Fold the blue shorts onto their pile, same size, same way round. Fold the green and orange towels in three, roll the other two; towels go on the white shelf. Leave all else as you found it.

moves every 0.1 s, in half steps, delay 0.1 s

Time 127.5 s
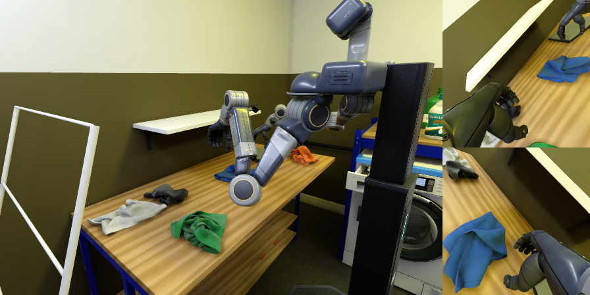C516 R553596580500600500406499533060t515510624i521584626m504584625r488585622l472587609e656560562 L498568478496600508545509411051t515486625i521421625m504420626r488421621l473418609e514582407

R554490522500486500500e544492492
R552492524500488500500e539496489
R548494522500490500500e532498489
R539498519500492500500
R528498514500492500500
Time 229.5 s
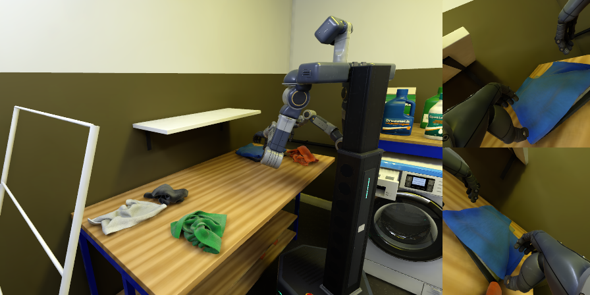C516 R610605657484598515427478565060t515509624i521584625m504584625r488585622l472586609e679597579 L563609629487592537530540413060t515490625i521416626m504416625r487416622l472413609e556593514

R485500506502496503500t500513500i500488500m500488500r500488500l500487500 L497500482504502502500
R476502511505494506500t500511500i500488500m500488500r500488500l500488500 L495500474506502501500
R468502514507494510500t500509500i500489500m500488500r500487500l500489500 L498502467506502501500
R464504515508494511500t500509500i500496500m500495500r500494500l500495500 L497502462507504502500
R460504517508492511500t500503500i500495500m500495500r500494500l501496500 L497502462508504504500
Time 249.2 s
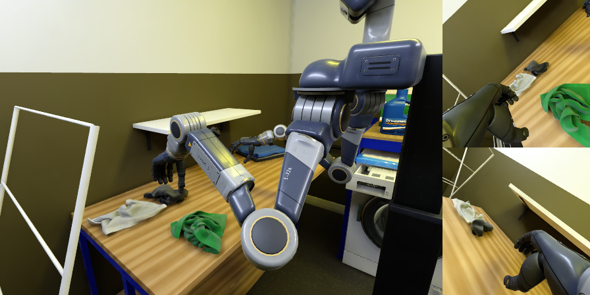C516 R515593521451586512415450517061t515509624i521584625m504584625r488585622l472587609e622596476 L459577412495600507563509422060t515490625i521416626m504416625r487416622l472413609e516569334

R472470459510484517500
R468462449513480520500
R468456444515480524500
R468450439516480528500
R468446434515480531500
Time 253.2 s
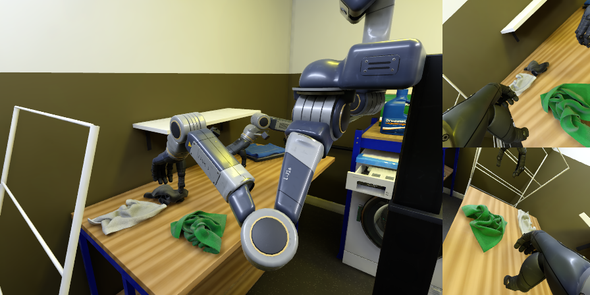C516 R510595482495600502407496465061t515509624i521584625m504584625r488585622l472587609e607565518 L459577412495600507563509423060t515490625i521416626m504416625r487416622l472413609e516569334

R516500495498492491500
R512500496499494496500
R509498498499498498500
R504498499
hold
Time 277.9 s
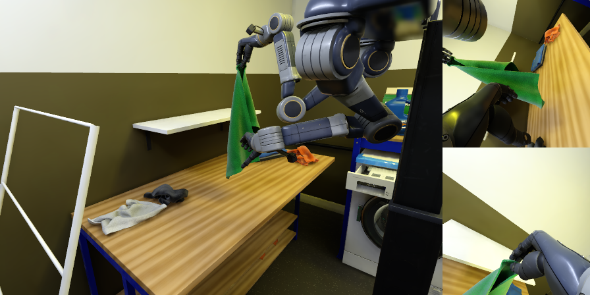C516 R518485515471585545453447570001t511536625i521551626m504552628r487547621l472549609e559529458 L521573461453573550469540414080t515500625i521406626m504406625r487405622l472405607e608532411

R500498507503514500500 L526512515500506517500e517464517
R500498507501514502500 L527512517502506516500e513464518
R502496509501514502500 L527510517502504516500e510464517
R500498507503514500500 L527510517503504518500e509466518
R501498504501514502500 L527510520503506518500e506472515
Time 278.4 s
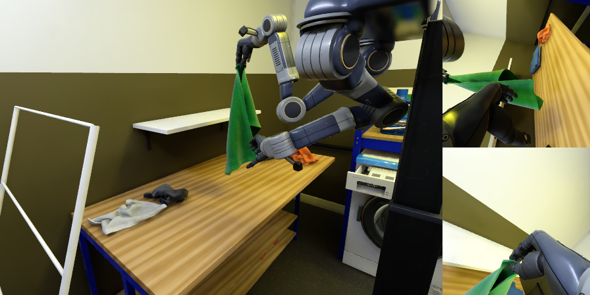C516 R518485518477583550463445575001t511536625i521551626m504552628r487547621l472549609e559530458 L528576466445564554459535416080t515500625i521406626m504406625r487405622l472405607e612522415

R501498504501514502500 L527510520500506517500e508478504
R501498504501514502500 L525510517502506516500e507484502
R501498502503514500500 L520506510501504512500e502488503
hold
L503500500
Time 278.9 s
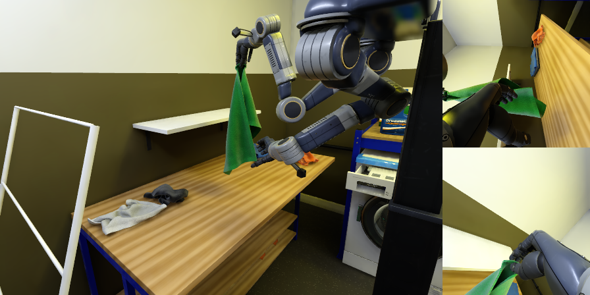C516 R518485519482582554473443578001t511536625i521551626m504552628r487547621l472549609e559529459 L533578470440556557451530418080t515500625i521406626m504406625r487405622l472405607e613517416

hold
R502498499
hold
hold
R502500499
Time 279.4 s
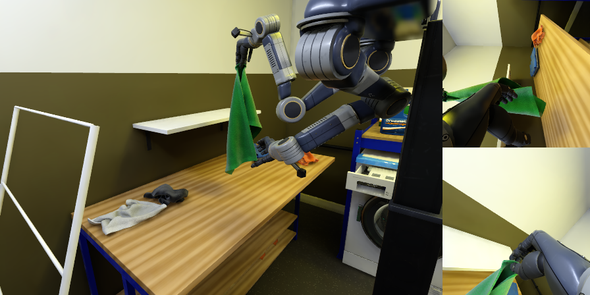C516 R518485519482582554473443578001t511536625i521551626m504552628r487547621l472549609e559529459 L533578470440556557451531418080t515500625i521406626m504406625r487405622l472405607e613517416

hold
hold
hold
hold
hold
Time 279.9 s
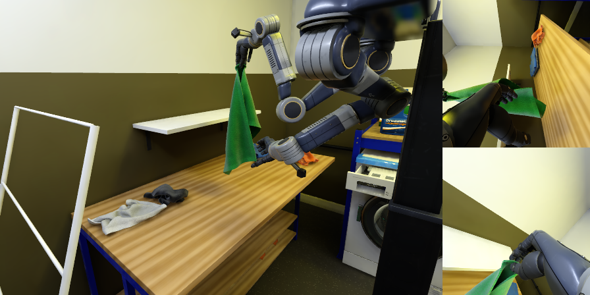C516 R518485519482582554472443578001t511536625i521551626m504552628r487547621l472549609e559530459 L533578470440556557451531418080t515500625i521406626m504406625r487405622l472405607e613517416

hold
hold
hold
hold
hold
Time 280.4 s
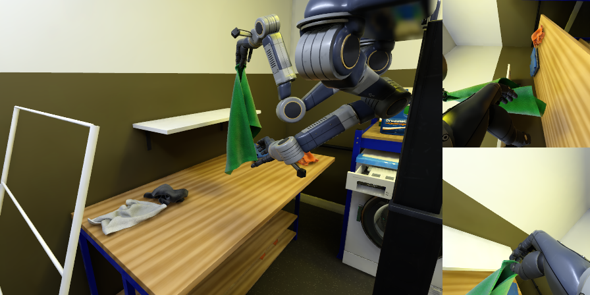C516 R518485519482582554472443578001t511536625i521551626m504552628r487547621l472549609e559530459 L533578470440556557451531418080t515500625i521406626m504406625r487405622l472405607e613517416

hold
hold
hold
hold
hold
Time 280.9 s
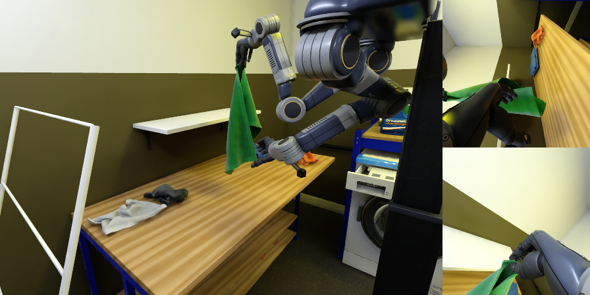C516 R518485519482582554472443578001t511536625i521551626m504552628r487547621l472549609e559530459 L533578470440556557451531418080t515500625i521406626m504406625r487405622l472405607e613517416

hold
hold
hold
hold
hold
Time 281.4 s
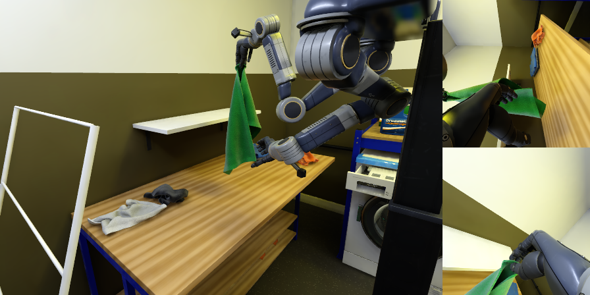C516 R518485519482582554472443578001t511536625i521551626m504552628r487547621l472549609e559530459 L533578470440556557451531418080t515500625i521406626m504406625r487405622l472405607e613517416

hold
hold
hold
hold
hold
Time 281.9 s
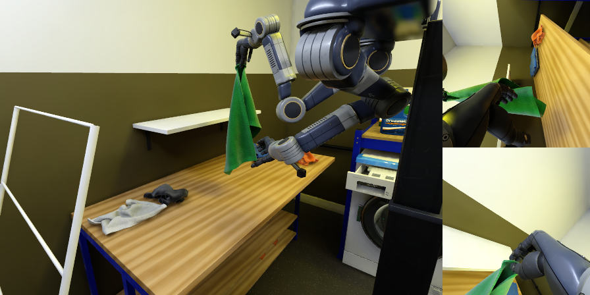C516 R518485519482582554472443578001t511536625i521551626m504552628r487547621l472549609e559530459 L533578470440556557451531418080t515500625i521406626m504406625r487405622l472405607e613517416

hold
hold
hold
hold
hold
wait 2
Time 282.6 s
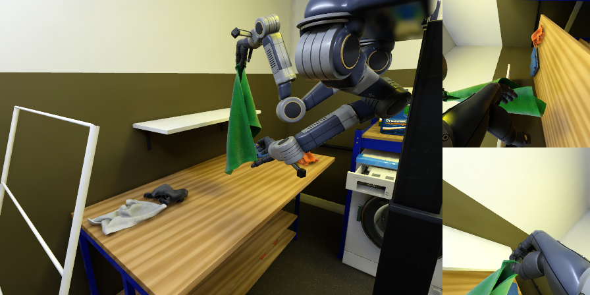C516 R518485519482582554472443578001t511536625i521551626m504552628r487547621l472549609e559530459 L533578470440556557451531418080t515500625i521406626m504406625r487405622l472405607e613517416

hold
hold
hold
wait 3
L499500496
L498500494500500497500
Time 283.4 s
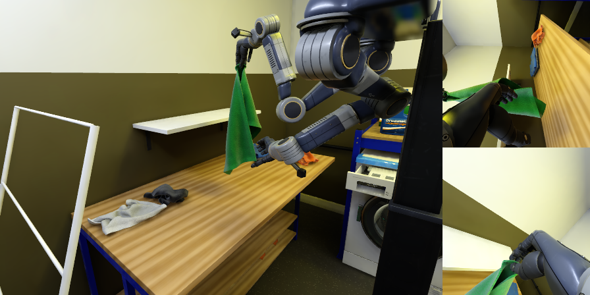C516 R518485519482582554472443578001t511536625i521551626m504552628r487547621l472549609e559530459 L533578470440556557451531418080t515500625i521406626m504406625r487405622l472405607e613518416

L493500490501498494500e496512498
L489502488501496492500e496516495
L486502485500496490500e495520494
L483500480500494487500e492522493
L479500478501494484500e491526492
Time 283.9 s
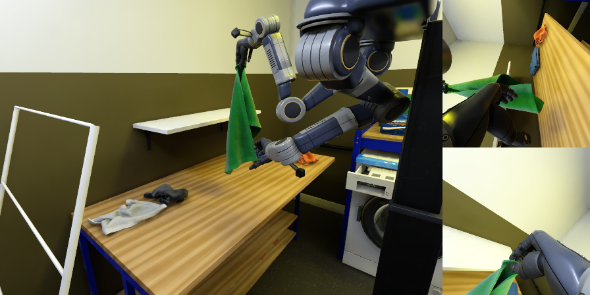C516 R518485519482582554472443578001t511536625i521551626m504552628r487547621l472549609e559530459 L529579467443561555457535417080t515500625i521406626m504406625r487405622l472405607e612522415

L476500478500492483500e489530488
L474498475500490480500e488532487
L471496471501490477500e485536486
L470494470501490477500e481540484
L469494471501488474500e480540483
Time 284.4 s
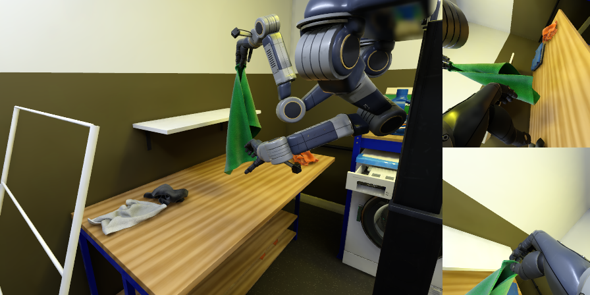C516 R518485519482582554472443578001t511536625i521551626m504552628r487547621l472549609e559530459 L521579460452572550472542414080t515500625i521406626m504406625r487405622l472405607e608531411

L469494471500486473500e477542479
L470494470498486474500e477542475
L473494470497486472500e473544470
L475498473493486470500e471546467
L479508475484488472500e469546461
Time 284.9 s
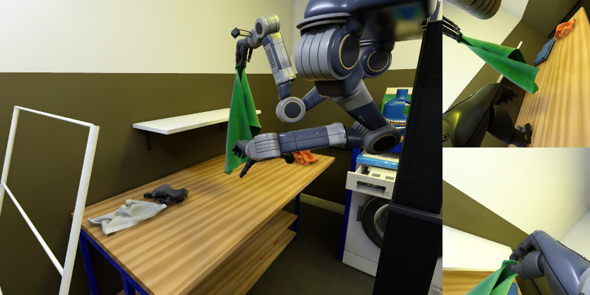C516 R518485519482582554472443578001t511536625i521551626m504552628r487547621l472549609e559530459 L514578452467585542496543410080t515500625i521406626m504406625r487405622l472405607e601543404

L483522477475488476500e467544452
L489536481464490485500e468540447
L494546485456494498500e472534449
R504498499 L495546486454500509500e477526452
L493538488456504518500e479520458
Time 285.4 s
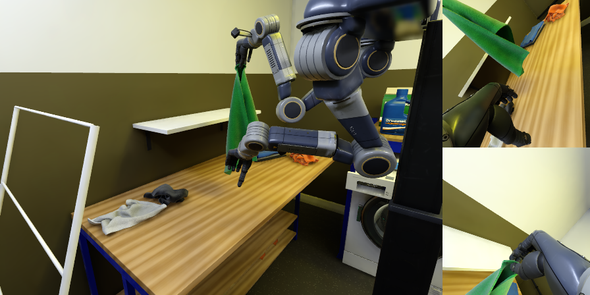C516 R517485519482582554472443578001t511536625i521551626m504552628r487547621l472549609e559530459 L510589446473596508505510401080t515500625i521406626m504406625r487405622l472405607e593553390

L491528492459506528500e481516461
L488518497462508533500e481516461
L485506504466510538500e478516464
L482494513472510543500e475514463
L486484525481512544500e474514465
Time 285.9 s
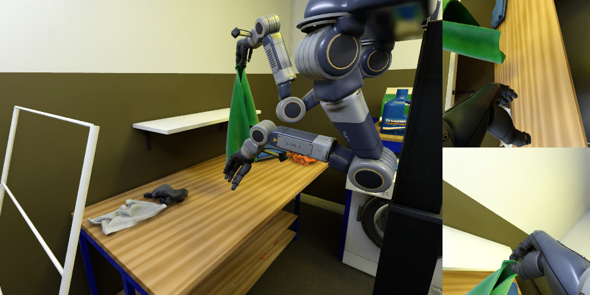C516 R518485519482582554472443578001t511536625i521551626m504552628r487547621l472549609e559530459 L505592445443579480501477403080t515500625i521406626m504406625r487405622l472405607e588557380

L494476539489516546500e471514467
L507474557497520547500e467514465
L524472572505522544500e463512467
L542474581513526538500e461512471
L558482582519530529500e461510474
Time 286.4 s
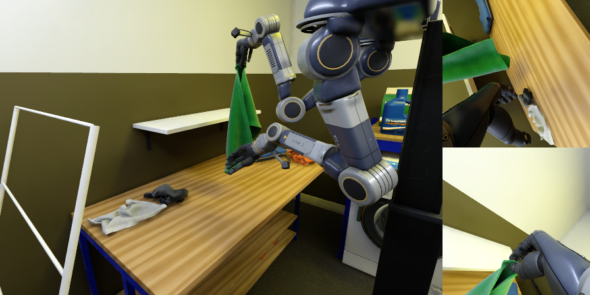C516 R518485519482582554472443578001t511536625i521551626m504552628r487547621l472549609e559530459 L507584463413549495492476403080t515500625i521406626m504406625r487405622l472405607e578561371

L570488578521532522500e465508479
L577492570521532515500e466508485
L580496561519532509500e469508488
L578500552516530505500e472506493
L577502543515528504500e476504495
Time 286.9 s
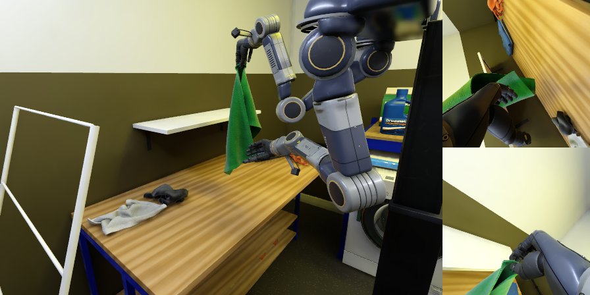C516 R518485519482582554472443578001t511536625i521551626m504552628r487547621l472549609e559530459 L528582483411535529466491406080t515500625i521406626m504406625r487405622l472405607e570563367

L571502535514526502500e479504495
L562502526510524500500e480504497
L553502518507520500500e484502499
L541502512506514501500
L528502507503510500500
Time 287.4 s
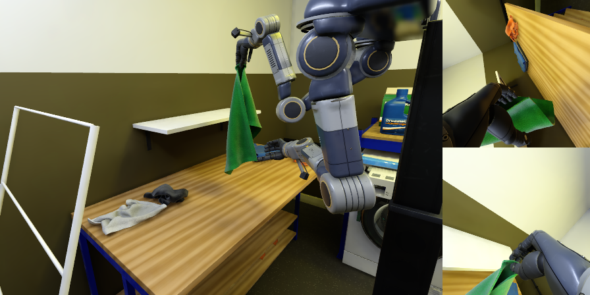C516 R518485519482582554472443578001t511536625i521551626m504552628r487547621l472549609e559530459 L544583491419531550448499415080t515500625i521406626m504406625r487405622l472405607e565563366

L516500505502506499500
hold
L502500499
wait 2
L502502506501498502500t500497500i500504500m500505500r500504500l500504502
L500506517501496502500
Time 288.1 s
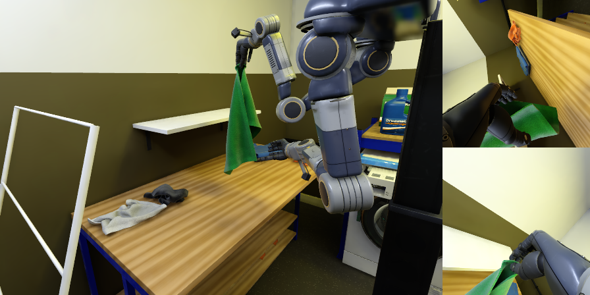C516 R518485519482582554472443578001t511536625i521551626m504552628r487547621l472549609e559530459 L546583492420531552446500416079t515500625i521406626m504406625r487405622l472405607e564564367

L497510527501494502500t500497500i500504500m500505500r500504500l500504501
L493514530501492504500t500497500i500504500m500503500r500504500l501503501
L487516532501490504500r500504500
L483514535502490503500t500497500
L482510533501494502500t500499500m500501500
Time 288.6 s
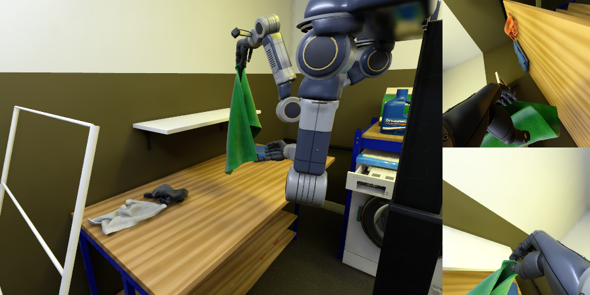C516 R517485519482582554472443578001t511536625i521551626m504552628r487547621l472549609e559530459 L543586500416528546452500412068t515496625i521413626m504412625r487412622l473410609e541564385

L479510528500496500500t501487500i500507500m500504500
L475510523t500498500i500502500m500501500
L471510521t501486499i500507500m500504500
L469510518t500505500i500496500m500498500
L467508517
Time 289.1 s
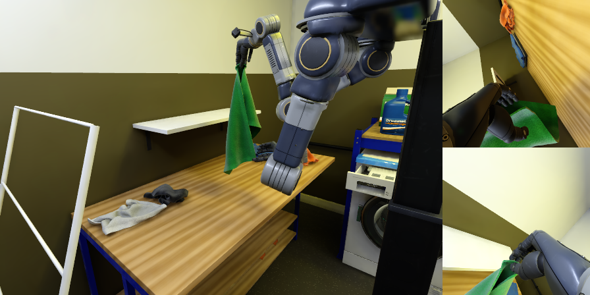C516 R518485519482582554473443578001t511536625i521551626m504552628r487547621l472549609e559530459 L536589507414527544455500411052t516485625i521419626m504416625r487413622l473411609e535562392

L474506512t499508500
L483502507
L492500503
hold
hold
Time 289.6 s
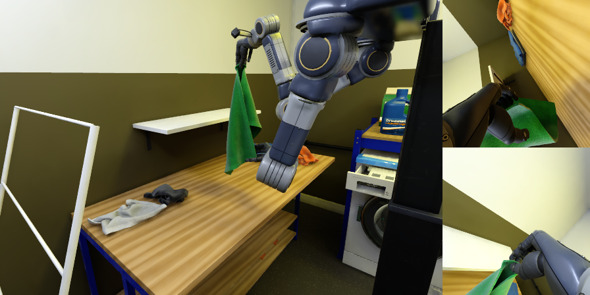C516 R518485519482582554472443578001t511536625i521551626m504552628r487547621l472549609e559530459 L530591510414527544454500411065t515493625i521413626m504413625r487413622l473411609e533562393

hold
hold
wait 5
Lt500499500i500502500m500503500r500502500l500501500
Lt500496500i500504500m500505500r500504500l500504500
Li500504500m500505500r500504500
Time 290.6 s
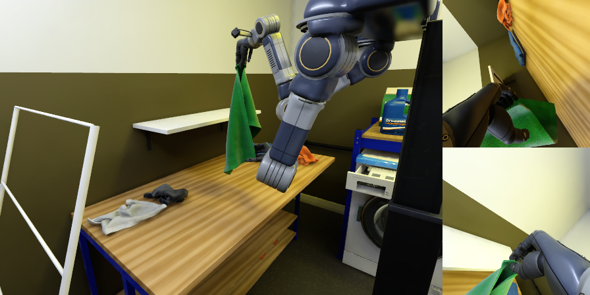C516 R518485519482582554472443578001t511536625i521551626m504552628r487547621l472549609e559530459 L531591510414527544454500411063t515492625i521414626m504415625r487414622l473412609e533562393

Li500504500m500505500r500505500l499504500
Lt500497500i500505500m500505500r500505500l500504500
Lt500497500i500505500m500505500r500505500l500504500
Lt500497500i500505500m500505500r500505500l500504500
Lt500497500i500505500m500505500r500506500l500504500
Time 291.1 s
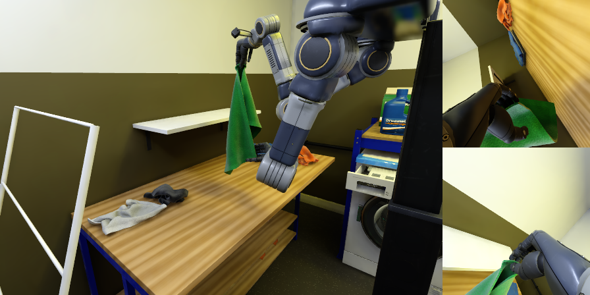C516 R518485519482582554472443578001t511536625i521551626m504552628r487547621l472549609e559530459 L531591510414527544454500411050t515487625i521422626m504423625r487422622l473419609e533562393

Lt500496500i500505500m500505500r500506500l500504500
Lt500495500i500506500m500505500r500506500l500504500
Lt500495500i500506500m500505500r500506500l500504500
Lt500494500i500506500m500505500r500506500l500504500
Lt500494500i500506500m500505500r500506500l500504500
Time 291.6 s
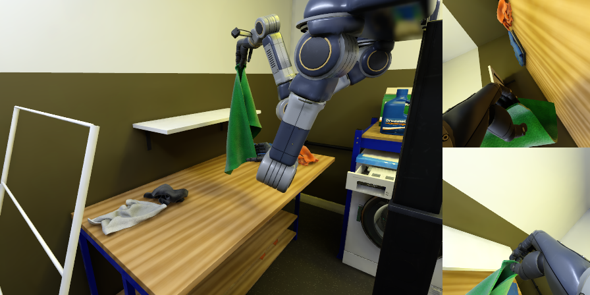C516 R518485519482582554472443578001t511536625i521551626m504552628r487547621l472549609e559530459 L531591510414527544454500411035t515481625i521431626m504431625r487431622l473426609e533562393

Lt500494500i500506500m500505500r500506499l500505500
Lt500494500i500506500m500505500r500506499l500505500
Lt500494500i500506500m500505500r500506500l500505500
Lt500494500i500506500m500505500l500505500
Lt500494500i500506500m500506500r500505500l500505500
